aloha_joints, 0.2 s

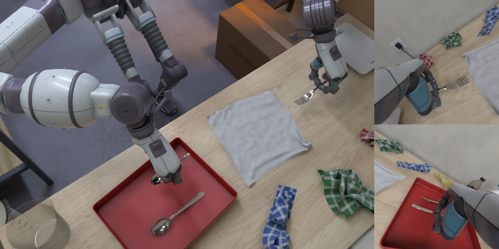R joints 136 67 -94 115 65 -71 58, 754 -319 924, 0 0 -100, 100 -8 0, 0, tips 24 46 133, 28 67 135, 9 55 78. L joints 129 60 -89 111 62 -72 58, 790 271 909, 1 0 -100, -100 -4 -1, 0, tips 24 -47 133, 28 -67 135, 9 -56 79. Torso joints 280. Base. Camera 1067 -472 1790, -41 29 -87, 58 81 0
[2.258, 1.046, -1.545, 1.940, 1.081, -1.259, 1.011, 0.00, 0.024, -0.047, 0.133, 0.028, -0.067, 0.135, 0.009, -0.056, 0.079, 2.375, 1.166, -1.647, 2.015, 1.128, -1.241, 1.011, 0.00, 0.024, 0.046, 0.133, 0.028, 0.067, 0.135, 0.009, 0.055, 0.078, 0.280, 0.000, 0.000, 0.000]

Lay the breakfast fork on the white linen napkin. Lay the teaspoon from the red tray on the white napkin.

[2.263, 1.049, -1.546, 1.938, 1.091, -1.252, 1.007, 0.00, 0.025, -0.052, 0.131, 0.029, -0.064, 0.133, 0.009, -0.056, 0.079, 2.379, 1.164, -1.646, 2.013, 1.130, -1.245, 1.009, 0.00, 0.024, 0.050, 0.131, 0.028, 0.064, 0.133, 0.009, 0.055, 0.078, 0.279, 0.000, 0.000, 0.000]
